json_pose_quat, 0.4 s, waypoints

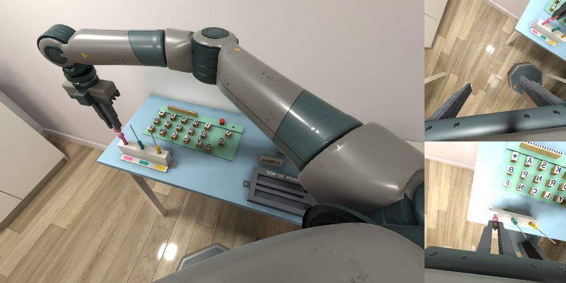R 627 148 183, 0 0 -100, -55 -84 0, 14. L 424 458 389, 0 0 -100, 0 -100 0, 128. Base. Camera 126 -22 633, 56 -21 -80, -35 -94 0
{"right": {"position": [0.627, 0.148, 0.183], "rotation": [0.001, 0.959, -0.284, 0.000], "gripper": 0.014}, "left": {"position": [0.424, 0.458, 0.389], "rotation": [0.000, 1.000, 0.001, -0.001], "gripper": 0.128}, "base": [0.000, 0.000, 0.000]}

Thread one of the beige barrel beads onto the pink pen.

{"right": {"gripper": 0.032}, "left": {"rotation": [0.000, 1.000, 0.000, 0.000]}, "base": [0.000, 0.000, 0.001]}
